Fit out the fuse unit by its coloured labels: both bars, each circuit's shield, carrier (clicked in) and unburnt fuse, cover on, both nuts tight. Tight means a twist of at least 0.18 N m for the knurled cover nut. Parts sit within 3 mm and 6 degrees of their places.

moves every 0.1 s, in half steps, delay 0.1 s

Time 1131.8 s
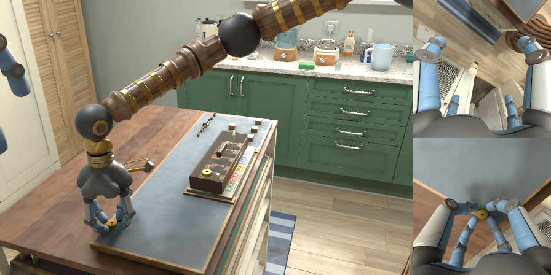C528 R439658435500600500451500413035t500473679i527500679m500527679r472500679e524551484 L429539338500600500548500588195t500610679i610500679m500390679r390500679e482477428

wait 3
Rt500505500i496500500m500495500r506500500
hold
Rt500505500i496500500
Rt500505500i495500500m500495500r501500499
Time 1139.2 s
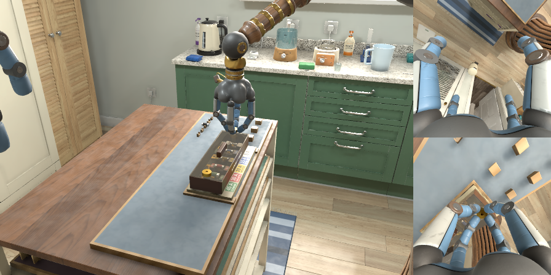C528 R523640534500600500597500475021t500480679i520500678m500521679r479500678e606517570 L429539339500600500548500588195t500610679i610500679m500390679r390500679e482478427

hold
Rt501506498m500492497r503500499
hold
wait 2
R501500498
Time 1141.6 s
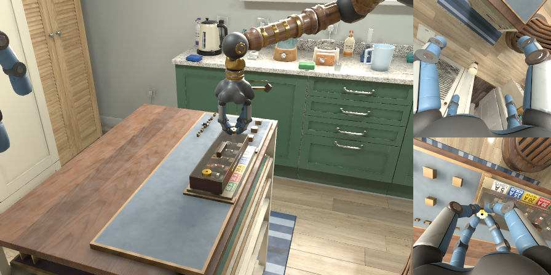C528 R523640534500600499416500446020t500480679i520499679m501520679r480500678e623550560 L429539339500600500548500588195t500610679i610500679m500390679r390500679e482478427

R501498498502604501500
R501498498500604500500e508560465
R501500498501606498500
R501498498503606499500t501508497m499490495r505499498
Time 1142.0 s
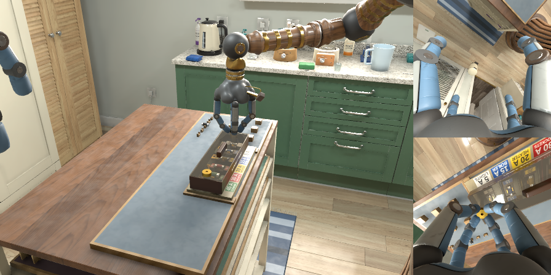C528 R523640534500600499403500523020t500480679i520499678m501520679r480500678e626564553 L429539339500600500548500588195t500610679i610500679m500390679r390500679e482478427

R501498498502606501500e503560454
R501500498502606501500
R501500498500606500500
R501500498500604500500t501508496i493502497m499490495e492560445
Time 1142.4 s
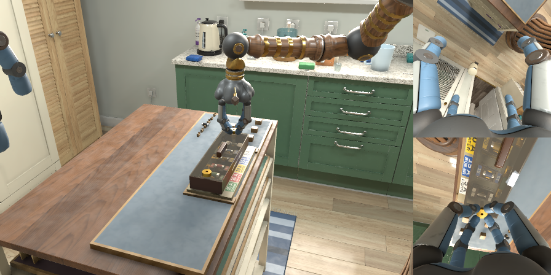C528 R523640534500600500440500580020t500480680i520499678m500520679r479500678e627574544 L429539339500600500548500588195t500610679i610500679m500390679r390500679e482477427

R501500498503604499500
R501500498503606499500e484556438
R503500499503606499500
R503500499503604499500e480550434
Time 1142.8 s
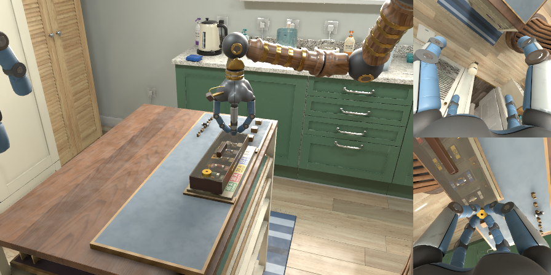C528 R523641534500600499516501599020t500480679i519500678m500520679r479500678e626587531 L429539339500600500548500588195t500610679i610500679m500390679r390500679e482478427

R503500499503580499500
R501500498500538500500
R501500498500510500500
hold
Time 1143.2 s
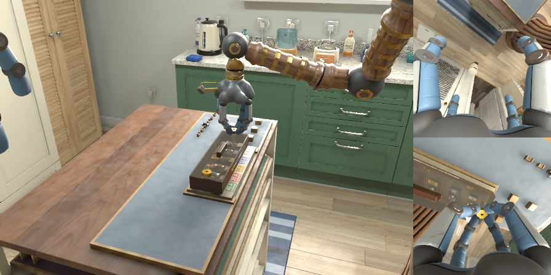C528 R523641534500600499567500575020t500481679i519500678m500520679r479500678e624596520 L429539338500600500548500588195t500610679i610500679m500390679r390500679e482478427

Rt501507496i494500497m500491495r505500497
R503500499502498501500t500504498i497500499m500495498r502500499e499492513
R503500499502496501500t500500501i499500500m500499500r501500500e502486522
R503498499500488500500t500499500i501500500m500501500r499500500e504478534
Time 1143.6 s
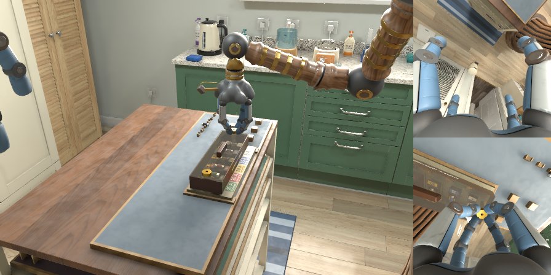C528 R523641534500600500567500574020t500480679i519500678m500520679r479500678e624595520 L429539339500600500548500588195t500610679i610500679m500390679r390500679e482478427

R503500499500474500500t500499500i502500500m500502500r498500500e504470541
R501500498500454500500t500498499i502500499m500502499
R501500498500428500500t500497500i503500500m500503500r497500500e504458553
R502498497498408499500t500494499i505500500m500505500r495500500
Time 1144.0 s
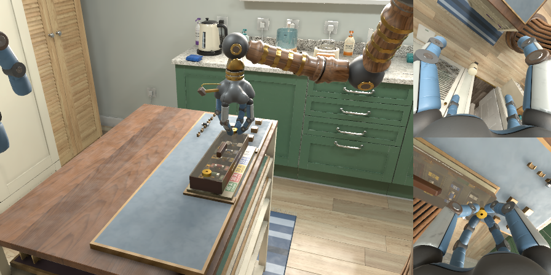C528 R523641534500600500551500586025t500478680i521500679m499522679r477499678e626590528 L429539339500600500548500588195t500610679i610500679m500390679r390500679e482478427

R503496499498398499500r495501500e501438567
R501498498499392502500t500497499r497501500
R501498498499390502500m501501500r500500501e497432563
R502498497498396499500t500501500
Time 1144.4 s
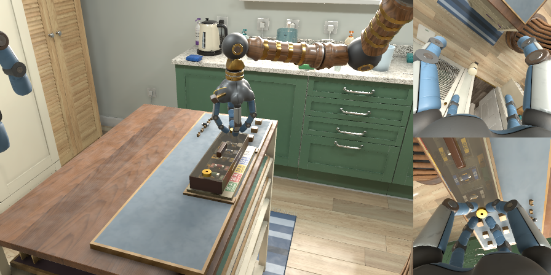C528 R523641534500600501468499595035t500472679i526500678m499527679r472500678e627574545 L429539339500600500548500588195t500610679i610500679m500390679r390500679e482478427

R501496498498408499500r501500500
R501496498497414501500
R501496498499408502500e488458530
R502498497500398500500
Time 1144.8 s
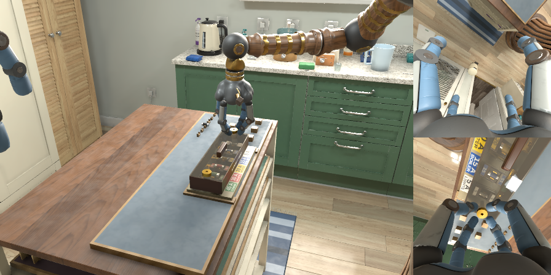C528 R523641534500600500419500559034t500473679i526500679m500527679r473500679e626565551 L429539339500600500548500588195t500610679i610500679m500390679r390500679e482478427

R501498498500394500500
R501498498500394500500
R501498498500396500500e475438532
R501498498498396499500
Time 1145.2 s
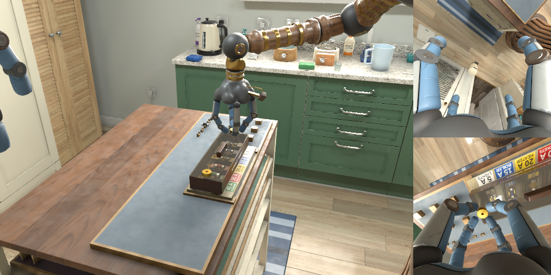C528 R523641534500600500403500474034t500473679i526500679m500527679r473500679e623550560 L429539339500600500548500588195t500610679i610500679m500390679r390500679e482478427

R501496498498396499500
R502498497500398500500
R502498497500398500500e470446520
R502496497500396500500
